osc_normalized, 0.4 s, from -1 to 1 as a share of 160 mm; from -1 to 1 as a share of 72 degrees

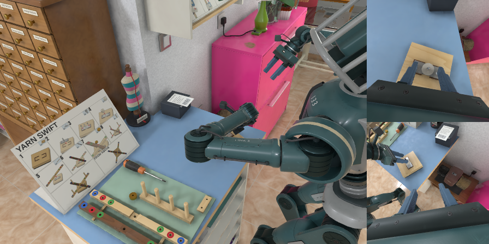R 401 -247 238, 38 52 -77, 81 -59 0, 55. L 450 43 80, 58 -11 -81, -19 -98 0, 51. Base. Camera -50 834 909, 52 -57 -64, -77 -64 -6

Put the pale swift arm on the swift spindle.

[0.000, 0.000, 0.000, 0.000, 0.000, 0.000, 0.00, -0.021, 0.364, 0.357, 0.005, 0.002, 0.033, 0.08, 0.000, 0.000, 0.000]
